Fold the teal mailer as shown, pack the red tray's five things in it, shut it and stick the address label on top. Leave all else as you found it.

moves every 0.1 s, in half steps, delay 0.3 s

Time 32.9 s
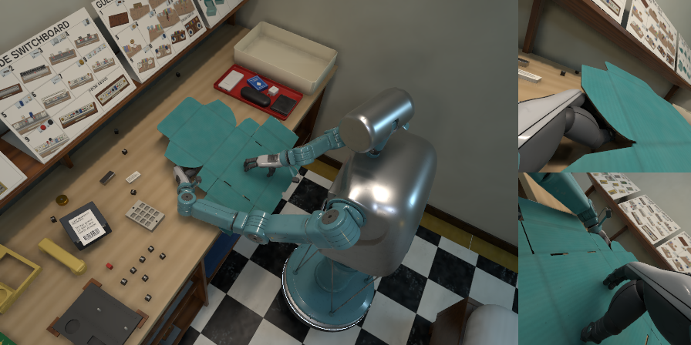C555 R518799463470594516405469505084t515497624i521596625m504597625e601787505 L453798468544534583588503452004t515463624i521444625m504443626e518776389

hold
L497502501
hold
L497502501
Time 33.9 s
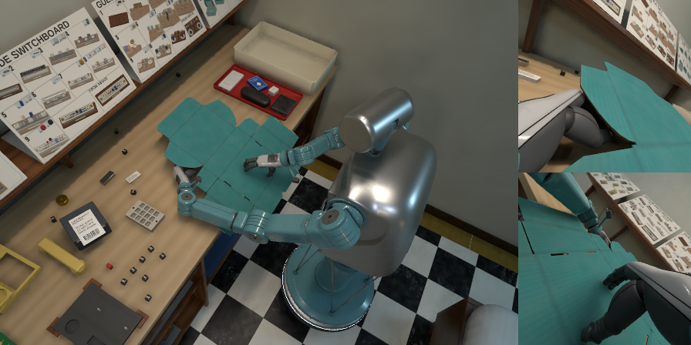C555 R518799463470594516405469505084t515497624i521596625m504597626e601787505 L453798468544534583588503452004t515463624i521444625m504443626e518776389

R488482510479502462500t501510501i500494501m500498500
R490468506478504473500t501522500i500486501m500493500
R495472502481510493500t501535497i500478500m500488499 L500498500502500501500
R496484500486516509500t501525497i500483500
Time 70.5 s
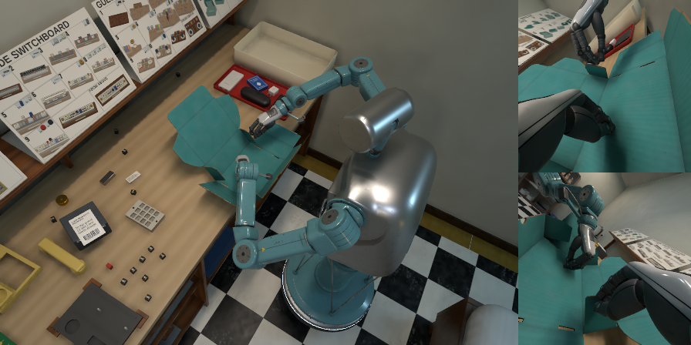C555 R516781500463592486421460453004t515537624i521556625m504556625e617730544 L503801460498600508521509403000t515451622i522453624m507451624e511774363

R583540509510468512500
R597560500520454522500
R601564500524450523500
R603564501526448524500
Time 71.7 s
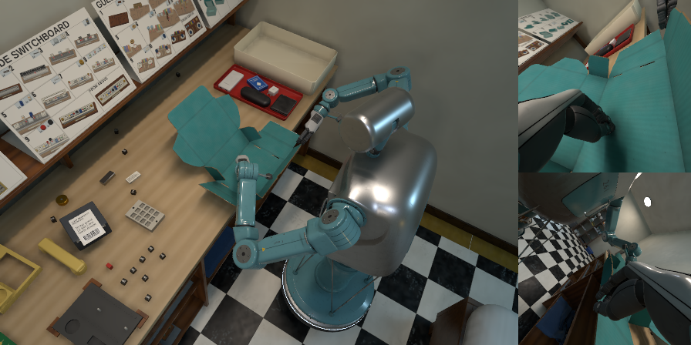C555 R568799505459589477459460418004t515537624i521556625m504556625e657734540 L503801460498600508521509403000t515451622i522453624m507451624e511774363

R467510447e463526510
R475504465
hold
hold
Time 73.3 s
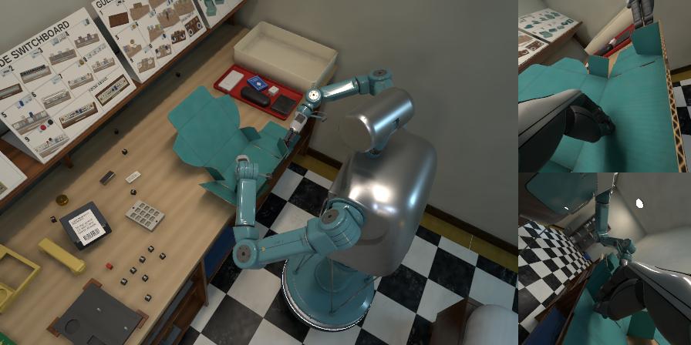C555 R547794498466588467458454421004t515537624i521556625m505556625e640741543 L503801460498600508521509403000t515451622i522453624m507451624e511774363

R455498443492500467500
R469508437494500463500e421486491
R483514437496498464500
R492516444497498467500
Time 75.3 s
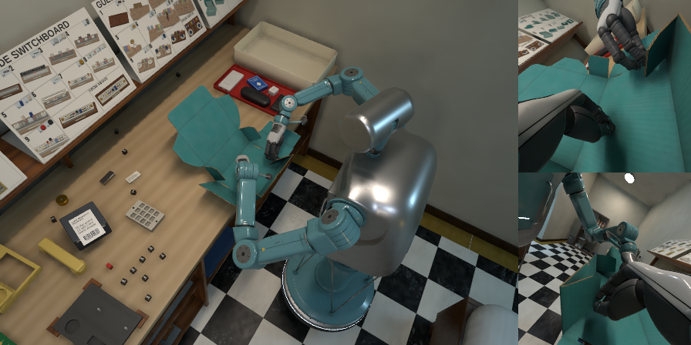C555 R533791480497591458445464425004t515537624i521556626m504556625e611741542 L503801460498600508521509403000t515451622i522453624m507451624e511774363

R517450538490508511500
R498468526475516496500t500498500i500502500
R479486519463522484500t500496500i500504500m500504500
R470498514454526476500t500497500m500503500e494538495
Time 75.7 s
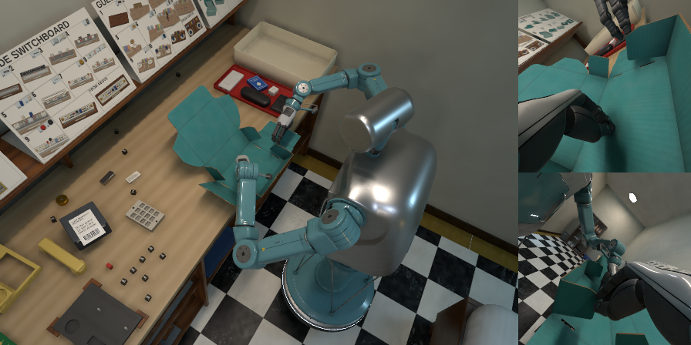C555 R538779492474589463454454424004t515537624i521556626m504556625e627737545 L503801460498600508521509403000t515451622i522453624m507451624e511774363

R465504511450528474500t500495500i500505500m500505500e494554490
R465506511448530474500t500498500i500502500m500502500e496558487
R465506511449530472500t500494500i500506500m500506500e499556484
R468508510449530472500t500498500i500502500m500502500e500554482
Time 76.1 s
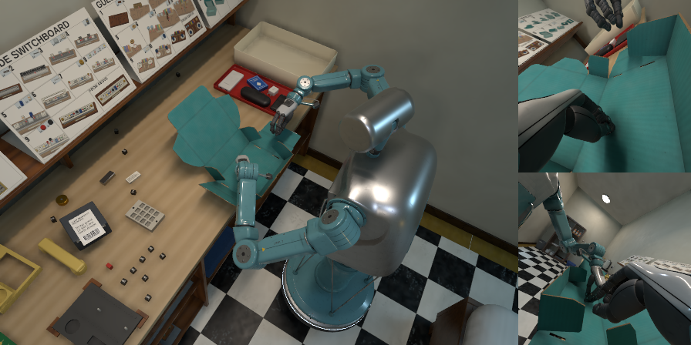C555 R535774496474580445439443445012t515533624i521560625m504561625e630740544 L503801460498600508521509403000t515451622i522453624m507451624e511774363

R468508510450530474500t500493500i500507500m500507500e504554479
R469506509450530474500t500498500i500502500m500502500e505552478
R467506508450530474500t500493500i500507500m500507500e505550478
R467506508451530473500t500498500i500502500m500501500e505546478
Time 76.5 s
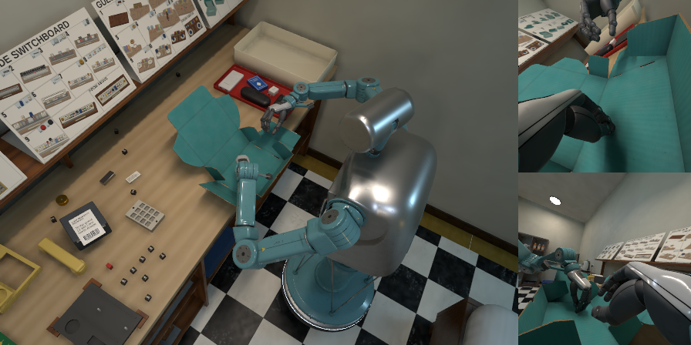C555 R529774497475563426420443479020t515529624i521564625m504565625e629752541 L503801460498600508521509403000t515451622i522453624m507451624e511774363

R470508507449530472500t500493500i500507500m500506500e506542479
R470506507448530474500t500498500i500502500m500501500e506536479
R470506505450530474500t500493500i500507500m500507500e502526483
R471504503454528476500t500493500i500506500m501506500e501516489
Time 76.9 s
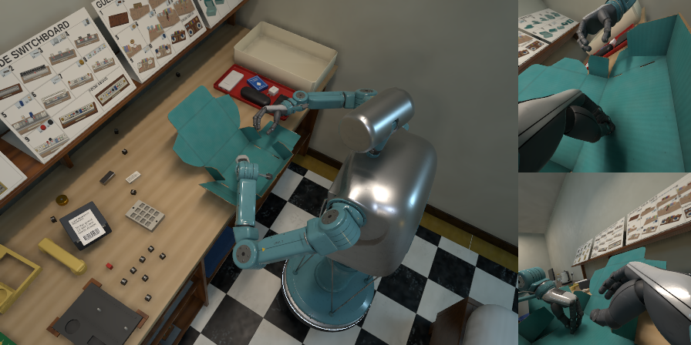C555 R521774499466534413409463521032t515523624i521571625m504571625e629763536 L503801460498600508521509403000t515451622i522453624m507451624e511774363

R483504503470518484500e500506496
R493502501e501502498
Rm500501500
hold
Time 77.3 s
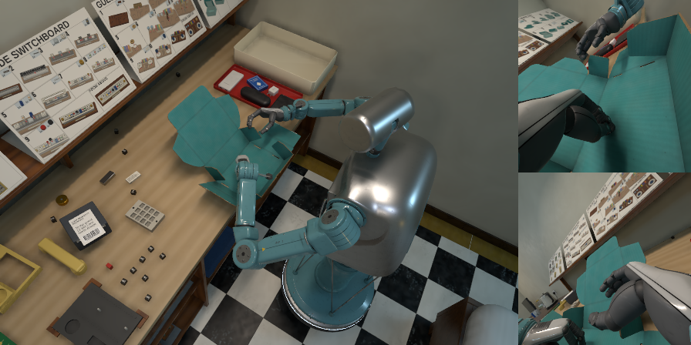C555 R514774500451510414413494549044t515517624i521577625m504577625e630769533 L503801460498600508521509403000t515451622i522453624m507451624e511774363

R500504500
R500520500496500494500
R501532498494500490500
R510524494
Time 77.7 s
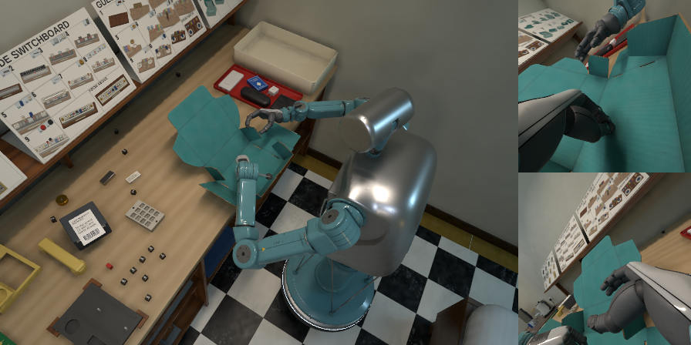C555 R513774500448507415414499552050t515514624i521579625m504579625e630769533 L503801460498600508521509403000t515451622i522453624m507451624e511774363

R520512488500500500500
R523506485
R523506485
R523508485497500496500m498499500
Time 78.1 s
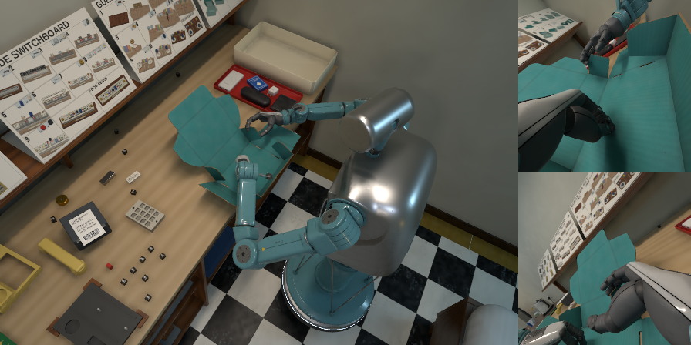C555 R514778500449506414414503552051t515514624i521579625m505580625e631770532 L503801460498600508521509403000t515451622i522453624m507451624e511774363

R526508484496500494500 L503514495496502498500
R525508486495500493500 L508486493496506500500
R523510485494500490500m497499500 L515452488496514500500
R523510485493500487500 L526412484495530504500m498511494
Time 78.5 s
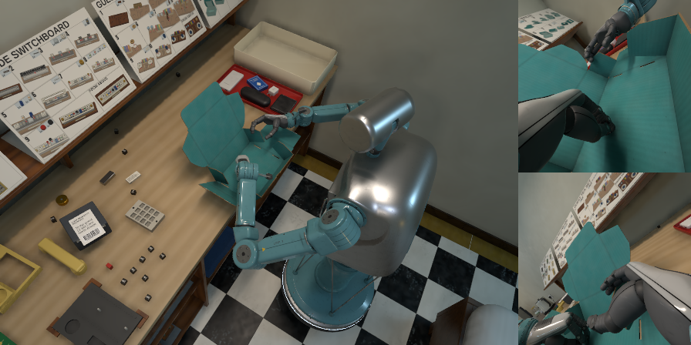C555 R519778497448507415415502552051t515514624i521579625m505580625e636770532 L503801460498600508521509403000t515451622i522453624m507451624e511774363

R522510487490500484500 L540400478494546508500t505475486i497518490m498510495
R519512489489500483500 L559418476493554510500t505476487i497517491m498510495
R515514492489500483500m499502500 L577446477493556510500t505475486i497518490m499511494
Rm499503501 L596478479493556510500t504483491i498512494m499508496
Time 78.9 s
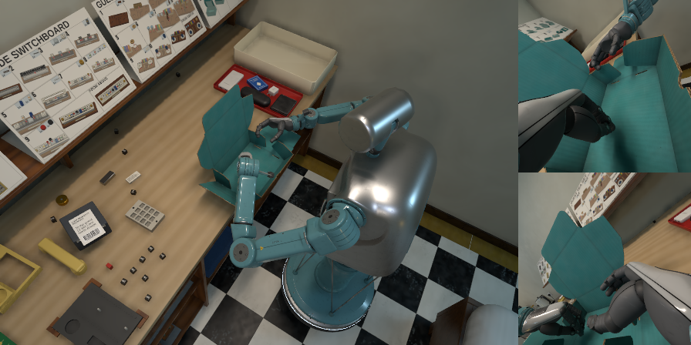C555 R524779493449507415415509552049t515514624i521579625m504578625e640766534 L506791457497600506509506401000t514451622i522453624m507450625e508769363

R504510500 L611504481493556510500t503498499i499502499m500501499
Rm497502500 L616516481493556510500t502511502i500492501m499495500
L608524483493550510500t503512502i501491501m499494500
L567544492495534506500t502512503
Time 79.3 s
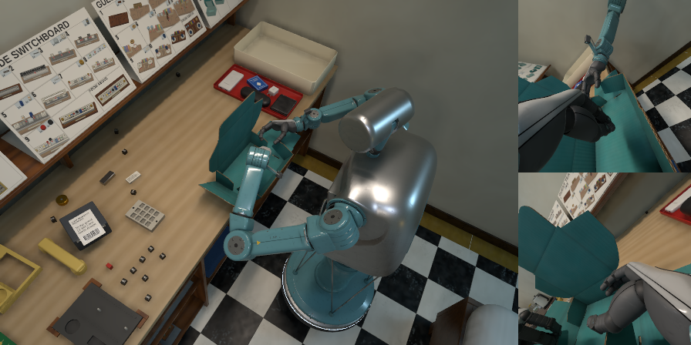C555 R527780491449506414416520551050t515514624i521579625m505579625e641760537 L522778452490599504469501405000t513450622i521453624m505450625e504763366

R502510501 L522562500499516502500
L494552508503504504500t501505502
L483530511505500507500
L474502516509500509500
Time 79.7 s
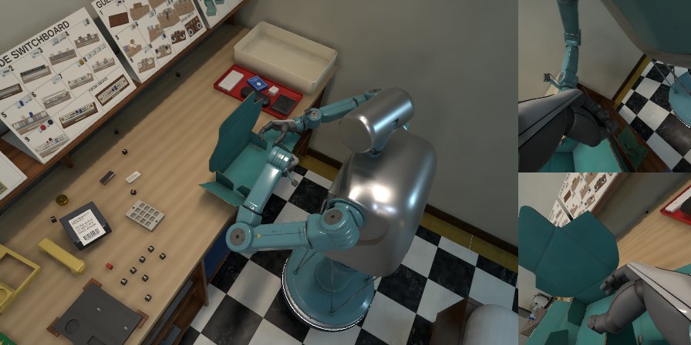C555 R528780491449506414416520551051t515514624i521579625m505580625e641760537 L543784449484599504438493422000t514458623i521445625m504445625e506765372

Rm496500500 L470484518510500512500
L470478518508500511500
R502512501498500499500 L474482516505500507500m501500500
R504518497507498513500 L481490511
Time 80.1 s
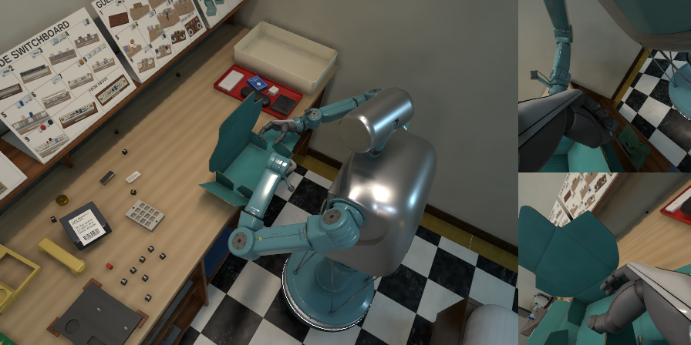C555 R528780491449506414416520551051t515514624i521579625m505580625e641760537 L540791451480598508437493423004t515463625i521444625m504444625e507768370

R505524496516498526500
R505530498519500532500
R504532500519502532500
R504530502515502523500 Lm499500501
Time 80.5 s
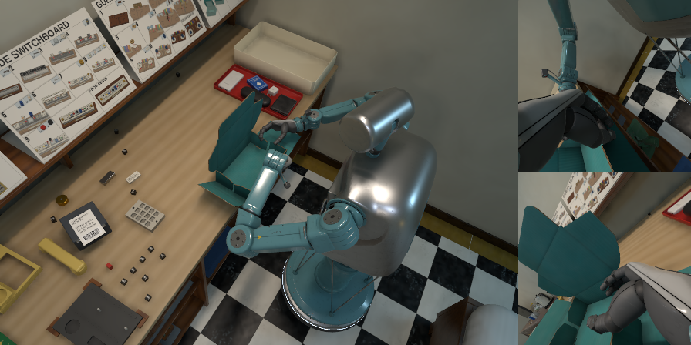C555 R527780491449506414416517551050t515514624i521579625m504579625e642765534 L535787454475596512437493422004t515463625i521444625m504443625e506766371

R502524501506500510500t499500500
Rm498501500
R501518503499502497500t492496499
Rt491495499 Lm500500499
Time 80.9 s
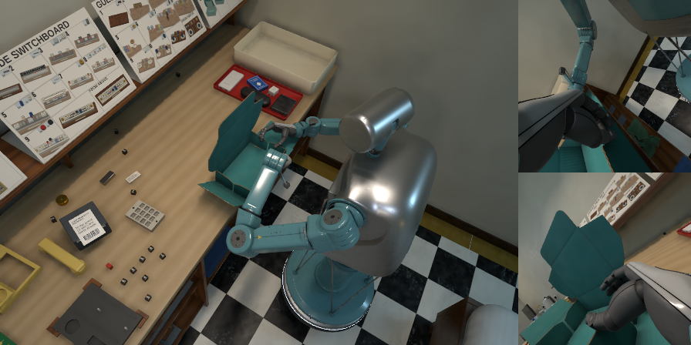C555 R528784490448507415415487551049t518515625i521579625m503579625e645783518 L534787455474596512437493422004t515463625i521444625m505444625e506766371

Rt489494499m498501500
Rt488493500 L505496491499500497500
Rt487492499 L515488476497500496500
Rt486492499 L511468461496500495500
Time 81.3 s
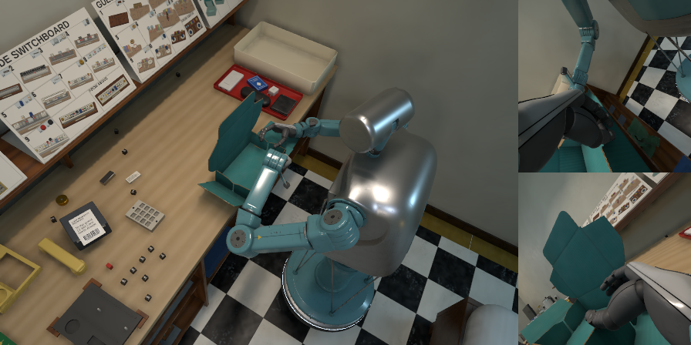C555 R528784490448507415415484551046t521518624i521579625m504579625e645784517 L534787455474596512437493422004t515463625i521443625m504444626e506766371

R502518501t485492499 L498440452
Rt484492499m499501500 L475428449502500496500
Rt483492499 L451434450509500496500
L426448455514500494500
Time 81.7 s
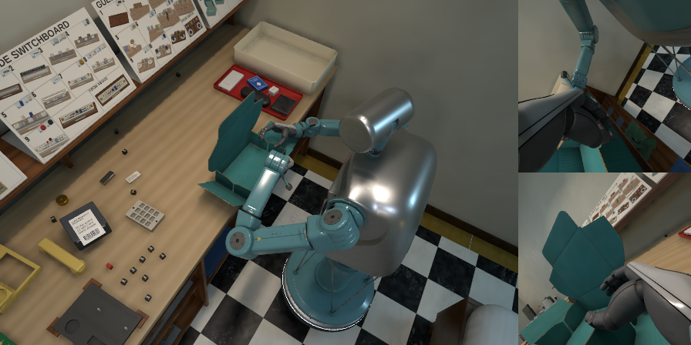C555 R528784490448507415415484551047t521517624i521579625m504579625e645784517 L536785451476596511437493422004t515463625i521443625m504444625e505764368

Rt482493498 L404464460518502491500
Rt482493498 L389472463523502489500
Rt481493497 L383474465526500489500
L383476465525500490500
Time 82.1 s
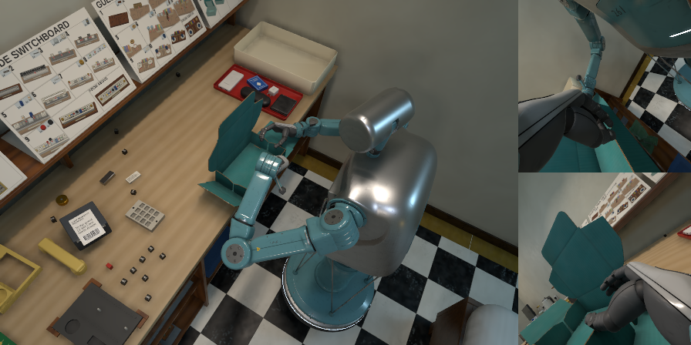C555 R529784491447507415415485551049t519515625i521579625m504579625e645783518 L527770439479596517437500422004t515463625i521443625m504444625e502757355

Rt480493497 L384478468523500489500
L395488486523502489500
L413504516520502492500
Rt480493497 L430518545515500492500
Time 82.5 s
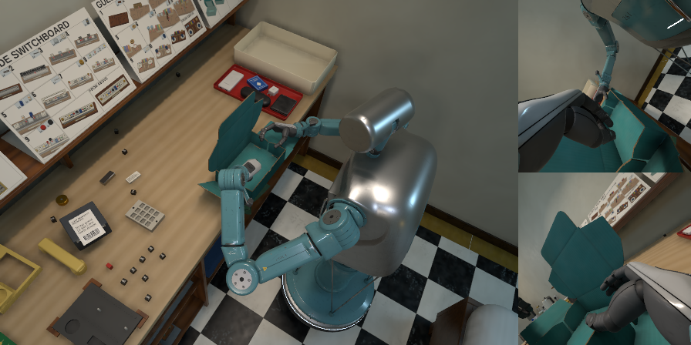C555 R529784491447507415415486551049t518515624i521579625m504579625e646783518 L506764432487594532437517424004t515463625i521443625m504444625e506756338

L440526559512500495500
Rt479493497m499502501 L450524553508500497500
L459512535
Rt478493497 L464504522
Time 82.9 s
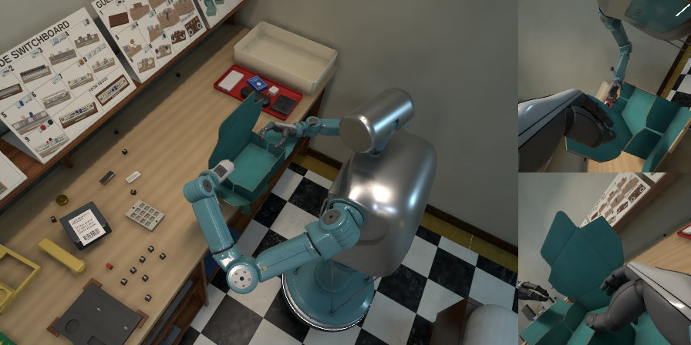C555 R529784491447507415415486551050t517515624i521579625m504579625e646783518 L484763434495587549439536430004t515463625i521443625m504444625e505759343

Rm499501500 L464502518
L462502517
L462502517
Rt478494496m499499499 L471502512
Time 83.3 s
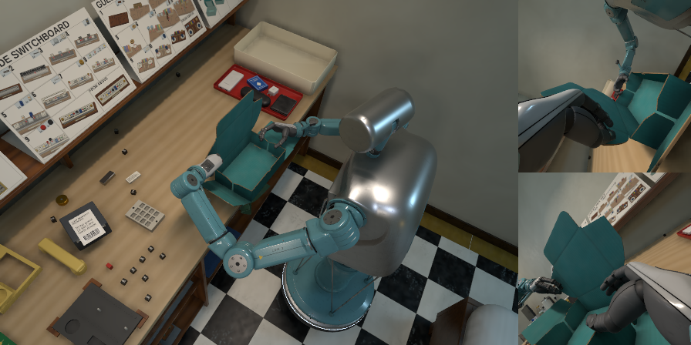C555 R528783491447507415415486551051t516514624i521579625m504581626e645783518 L475766442497585552439540432005t515463625i521443625m504443625e503759354

Rm499498499 Lm501501500
L495500504
Rm499498500
Rt478494496
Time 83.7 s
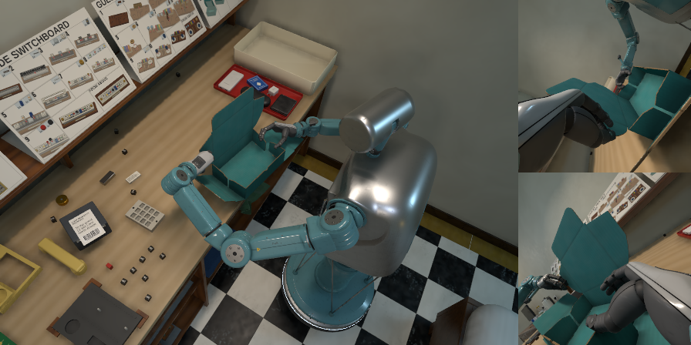C555 R528783490447507415416486552052t516514625i521579625m504581626e645783518 L467766445497585552439540431005t515463625i521443625m504443625e501756361

Rm499498500
Rt477494496
Rm499498500 Lm499501500
L498502504
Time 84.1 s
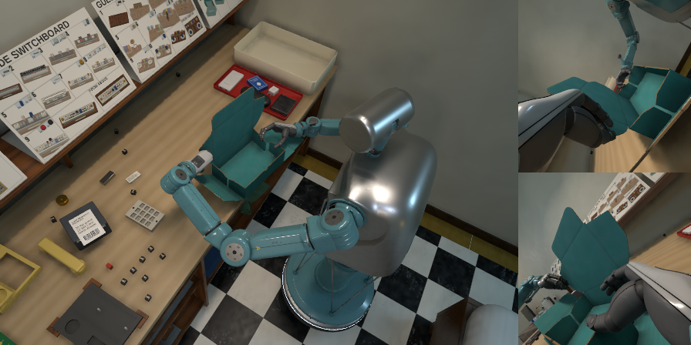C555 R528783490447507415416486552050t516514624i521579625m504580625e645783518 L467766445496585552439540431004t515463625i521443625m505444625e501756361

hold
Rm499498500
hold
Rt477495496 L503502499
R499524497 L529502488m500500501
R498524495 L554500474501500498500t500502500i500498500m500497500
R498522495 L547496457499500493500
Rt477496496 L523494442497500487500
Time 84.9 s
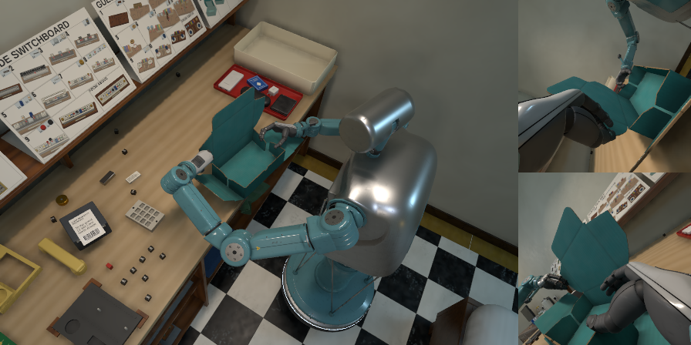C555 R528783490447506415416486552051t516514624i521579625m504580625e645783518 L467766445496585552439540431004t515463625i521443625m504444625e501756361

Rt477496496 L499492432496500482500t500504500i500496500m500496500
L484490426496498478500t500502500i500498500m500498500
Rt477497496 L477490426494498477500t500506500i500494500m500494500e500480464
Rm500501499 L477490426493498478500t500502500i500498500m500498500e500478469
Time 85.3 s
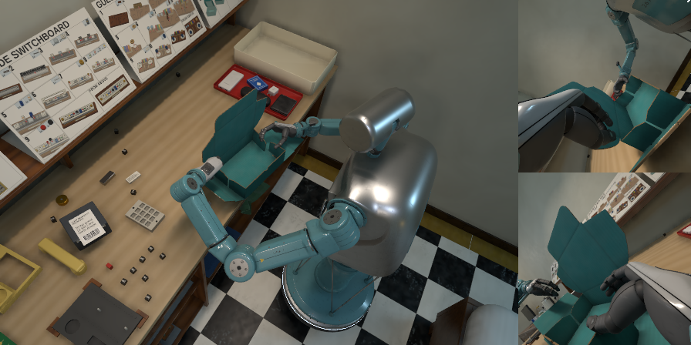C555 R528783490447507415415487552051t515513624i521579625m504578625e645782519 L477765436499586552441541431008t515465625i521442625m504442625e504760349

L479490426493498478500t500507500i500493500m500493500e500480473
Rm500501500 L479492426496500478500t501502500i500498500m500498500e500482478
Rt478498496 L481500432498500479500t501507500i500494500m500493500
Rm499501501 L485512445498500481500t500502500i500499500m500499500
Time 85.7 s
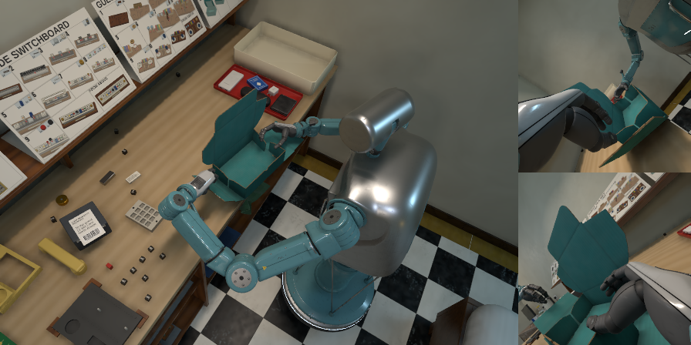C555 R528783490448507415415487551051t515513624i521579625m504578625e645782519 L474762419512587548449548428017t515469625i521437625m504437625e505756341

R497524496503500504500 L492538471504502484500t500507500i500494500m500494500
L498562495511504488500t500501500i500498500m500499500
L504580509514504489500t500506500i500493500m500493500
L505586512516504490500t500501500i500499500m500498500
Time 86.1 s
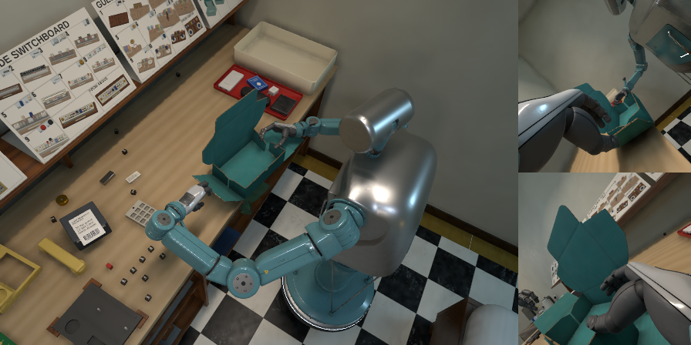C555 R528783490448507415415487551051t515513624i521579625m505579625e645782519 L471761406524585547457553427026t515474625i521433625m504432625e505754337

L506586514516504490500t500507500i500494500m500493500
Rt478498497m499500500 L505580516515504492500t500507500i500493500m500493500
L503550511509502496500
L500518504
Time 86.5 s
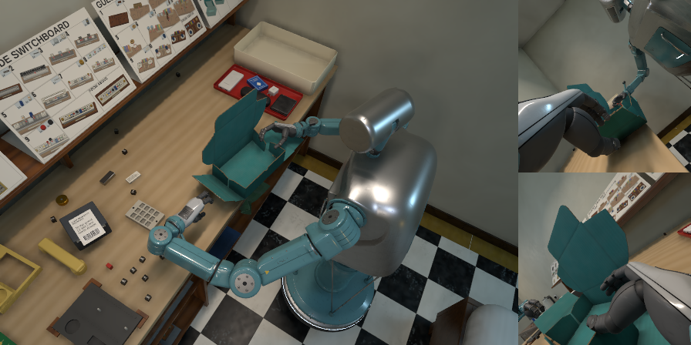C555 R528783490448507415415487551050t515514624i521579625m504579625e645782519 L472775404533578554460563433036t515478625i521427625m504427625e508762340

Rt478498496
Rt479498496
hold
hold
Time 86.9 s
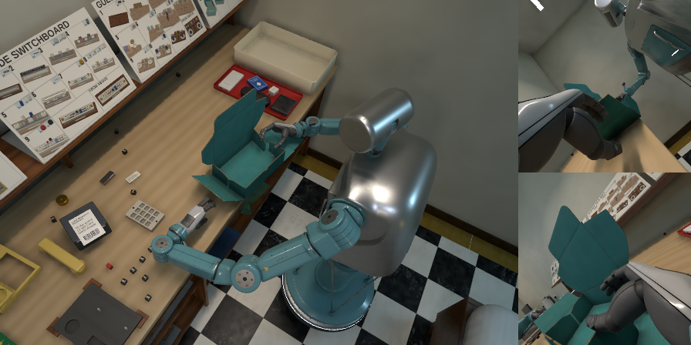C555 R528783490448507415415487551050t515514625i521579625m504579625e645782519 L473787407538570560462571440050t515485625i521420625m504420625e509766345

Rt479497497 L496502500
hold
hold
Rt480497497m499500499
hold
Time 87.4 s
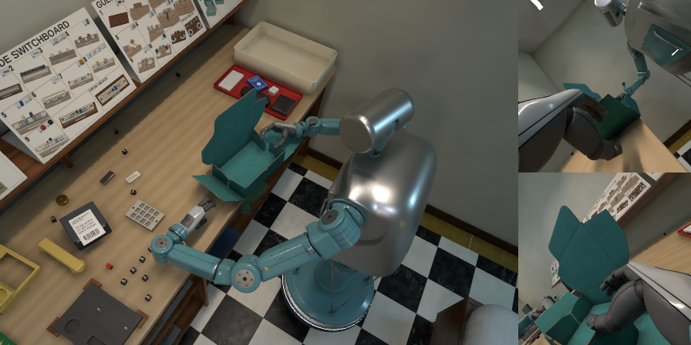C555 R528783490448507415415487551050t516515624i521579625m504579625e645782519 L473787407537571560462571440050t515485625i521420625m504420625e509766345

hold
Rt480496497
L497500501e502506510
Rm499500501 Le503512520
Rt481496497 Le505516521
Le503516520
Rm499500500
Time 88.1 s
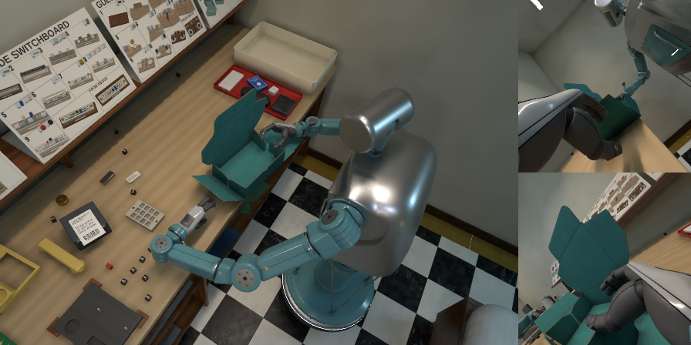C555 R528783490448507415415487551050t516514624i521579625m504579625e645782519 L473787407537571560462571440050t515486625i521420625m504420625e509767346

hold
hold
R497520496504500506500 L487502520
R499520497506500510500 L476502537
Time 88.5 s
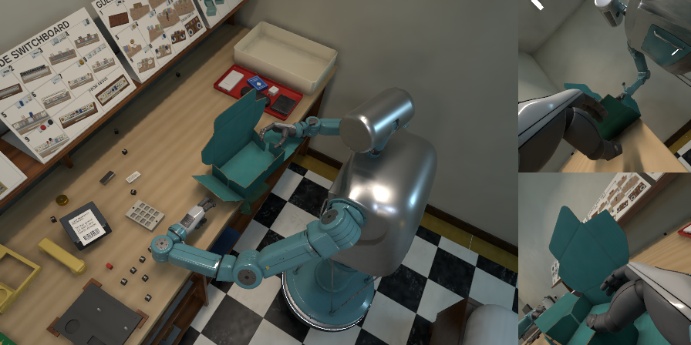C555 R528784490448507415415487551050t516514624i521579625m504579625e645782519 L473787407538571560462571440050t515486625i521420625m504420625e510769350

R499520497508502511500 L481502528
R499520497508502511500 L493502510
R497520496
Rm501500500
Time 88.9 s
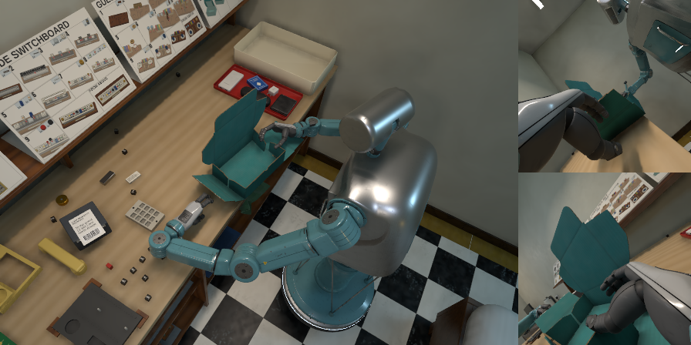C555 R528783490448507415415483550051t517513624i521579625m503579625e645784517 L470787411538571560462571440050t515486625i521420625m504420625e508767354

hold
Rt480498497
hold
R496520498504502506500t480499498
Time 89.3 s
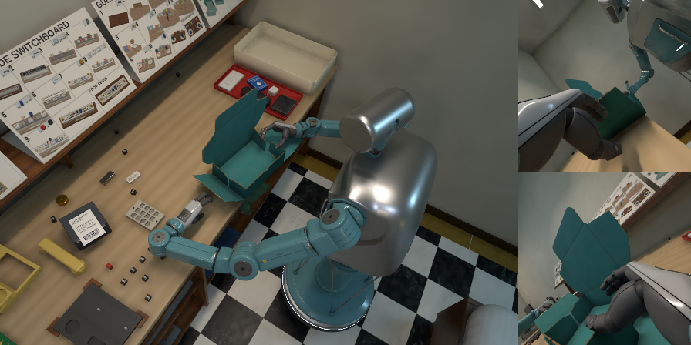C555 R529783490448507415416480550052t517513624i521579625m504579625e645785516 L470787411538571560462571440050t515486625i521420625m504420625e507767355

R497518496506500510500t480500498
R497516496508500515500
R496516498511502519500m499500500
R496516498511502517500t479500497
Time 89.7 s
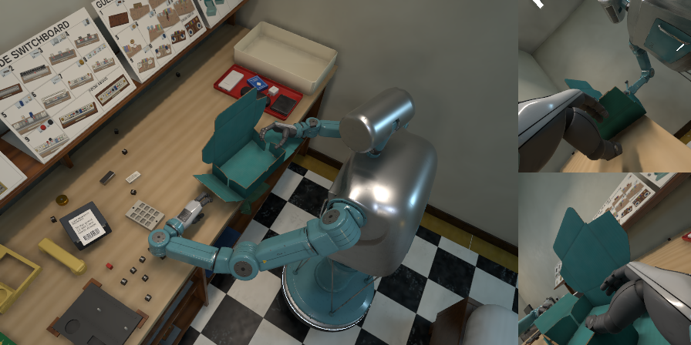C555 R529783490447507415416479550052t517512625i521579625m504580625e645785515 L470787411537571560462571440050t515486625i521420625m504420625e507767355

hold
R497520496505502507500
hold
Rm501500500
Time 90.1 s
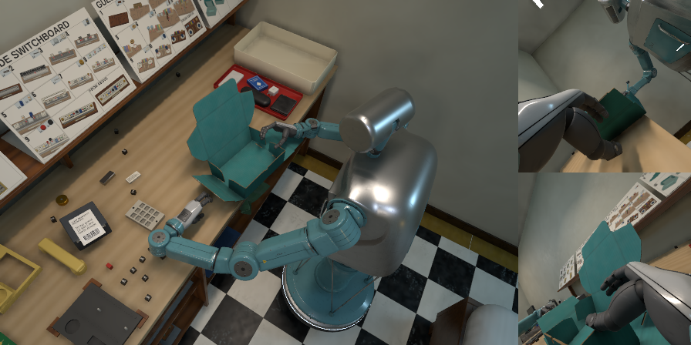C555 R529782490447506415418469549049t517515625i521579625m504580625e644789511 L470787411537571560462571440050t515486625i521420625m504420625e507767355

L494500499t500497500i500503500m500503500
Rt479496496 L483486485t500495500i500502500m500501500
L473468470497500501500t501489499i500505500m500503500
Rt478495496 L473442477487502507500t500497500m500504500
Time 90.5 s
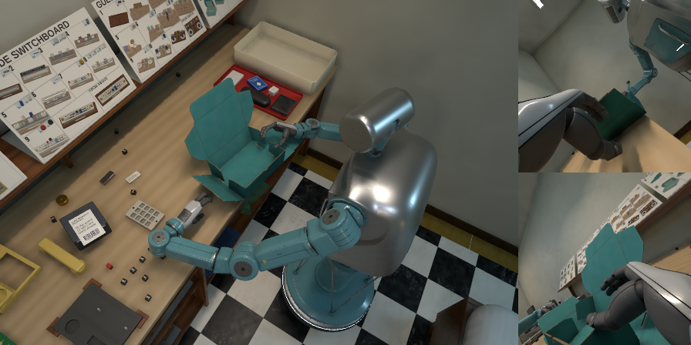C555 R529782490447506416419468549048t517516625i521579625m504580625e644789510 L470787411538571560462571440050t515485625i521420625m504420625e507767355

L482420495476504517500t500496500m500502500
Rt478494497m499500500 L490408511466506523500t500490498i499508499m500505499e479446480
L498412526462506526500t500498500i500504500m500504500e474438489
Rt477493497m499499500 L508444547468506522500i500504500m500505500e481456511
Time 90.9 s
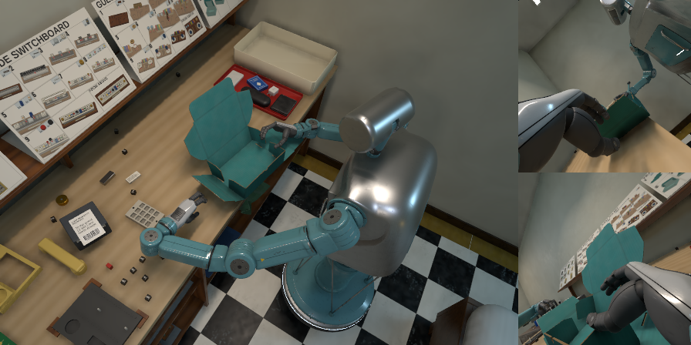C555 R529782490447506416419469549048t517516624i521579625m505580625e644789510 L465778407535576555459565436039t515478624i521425625m504424625e504761355

L515480566476506517500t500503501m500504501e489480530
L520508580479504514500t500497500i500502500m500501500e493496539
Rt478494496 L523522586480502512500t500499500m500502500
L526526590482504513500t500497499i500502499
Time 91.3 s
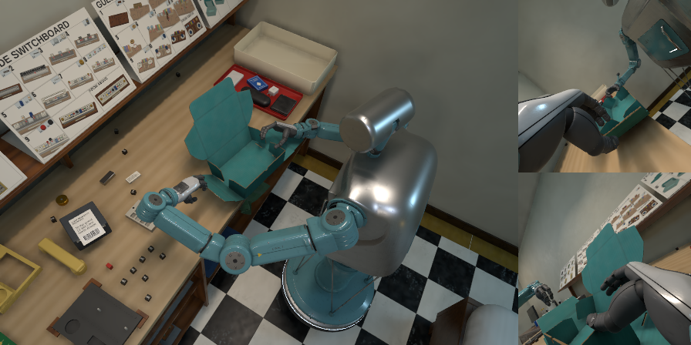C555 R529782490447506416419468549049t517515624i521579625m504579625e644789510 L466763413522592532446539425031t515475624i521430625m504429625e499750353

L526526590482504513500t500493498i500505499m500504499
L526526590483504511500t499500500i500499500m500501500
L524528589483502511500t500497499i500501500m500501499
Rt478493496 L524528589482502513500t500503501i500499501m500501500
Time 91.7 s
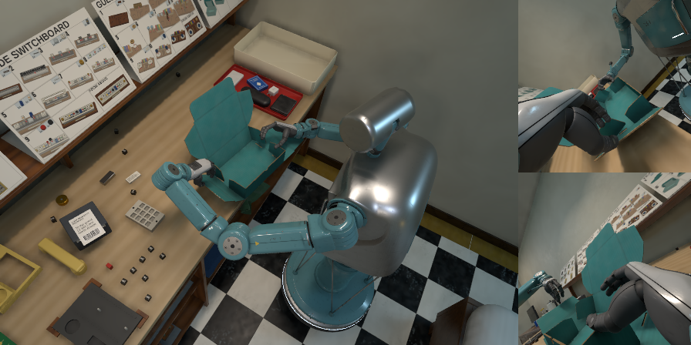C555 R529782490447506416419468549049t516515624i521579625m504579625e644789510 L470766429514597519441524422027t515473624i521432625m504431625e498749363

Rm500501500 L524528584482504513500t500499500i500501500
L516540557489502508500t501493499i500505499m500503500
Rt478493497 L506552528495500504500t500501500i500499500m500499500
Rt493498500i500498500m500499500 L500560509t500497500i500502500m500501500
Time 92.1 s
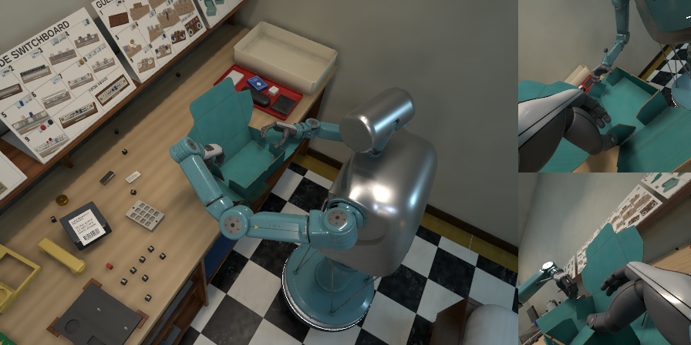C555 R529782490447506416419468549049t516515624i521579625m504579625e644789510 L477773449504600503438505422023t515471623i521433625m504433625e499748378

Rt498505500i500495500m500497500 L498556504t499503501i500499501m500501500
Rt499510499i499493500m500496500 L497536501t500499501i500503501m500504501
Rt495505499i500496499m499498499 L498512499t500498501i500503501m500504501
Rt493501500i499500500m499500500 Lt500497500i500505500m500505500
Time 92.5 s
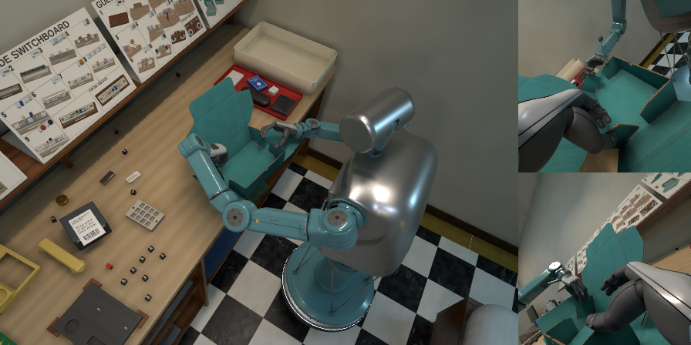C555 R529782490447507416419468549048t519516625i521579625m505579625e644789510 L478784455501600499437500422019t515469623i521435625m504434625e501750385

Rt493497500i500503500m499501500 Lt500496500i500506500m500506500
Rt493496500m499502500 Lt500495500i500506500m500506500
R496512500t493496500i500503500 Li500506500m500505500
Rt492495500 Lt500496500i500507500m500506500
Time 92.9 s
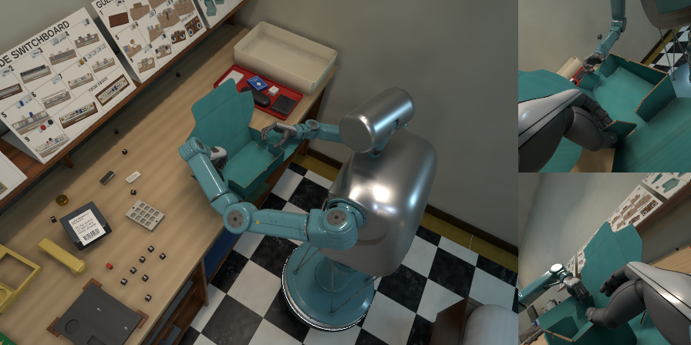C555 R529783489447507416419467549038t523522624i521574625m505577625e644790509 L478786455501600499437500422013t515467624i521439626m504439625e502752384

Lt500495500i500506500m500506500
Lt500495500
Ri500501500 Lt500495498i500505498m500502499
Lt502485493i499511495m501505496
